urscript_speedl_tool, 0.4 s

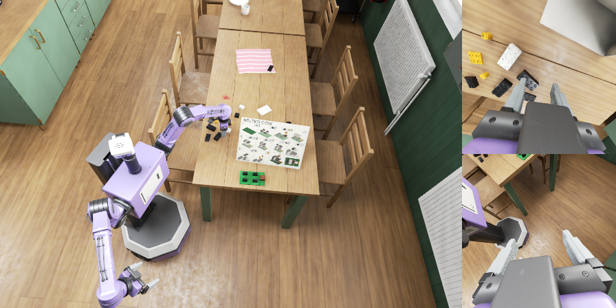R -301 1348 268, 41 77 50, 77 0 -64, 94. L 12 1584 1210, 0 100 -1, 8 -1 -100, 51. Base. Camera 2431, 3 84 55, 100 -4 0

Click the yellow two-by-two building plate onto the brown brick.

speedl(in_tool([0.000, 0.000, 0.000, 0.00, 0.00, 0.00]), a=5) # right
rq_move(0) # right
speedl(in_tool([0.011, -0.226, 0.045, 0.00, 0.01, -0.07]), a=5) # left
rq_move(116) # left
set_base([0.000, 0.000, 0.000])
